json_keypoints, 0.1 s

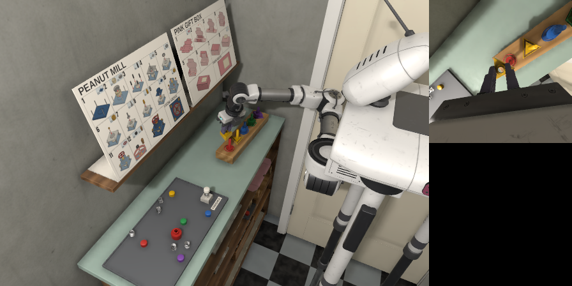R 674 -207 165, 27 -13 -95, -45 -89 -1, 21. Base. Camera 233 817 1015, 34 -69 -64, -90 -44 1
{"arm": {"points": [641.5, -191.1, 279.9, 683.1, -188.7, 165.6, 664.7, -224.9, 165.3]}, "base": [0.0, 0.0, 0.000]}

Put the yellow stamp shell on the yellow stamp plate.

{"arm": {"points": [634.2, -241.0, 276.8, 671.4, -247.8, 162.5, 662.6, -265.8, 162.4]}, "base": [0.0, -0.1, 0.000]}
